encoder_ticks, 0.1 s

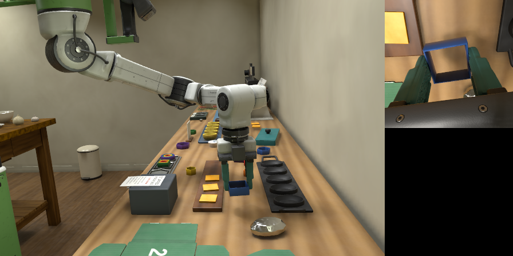R joints -45 67 91 97 -67 -91 31, 779 -60 74, 1 0 -100, 99 13 1, 50. Torso joints 498. Base. Camera 779 -838 386, -14 97 -20, 99 13 -6
1533,2811,3086,3153,1290,1007,2397,50,498,0,0,2048

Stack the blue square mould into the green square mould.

1445,2832,3103,3238,1264,990,2410,45,499,0,0,2048
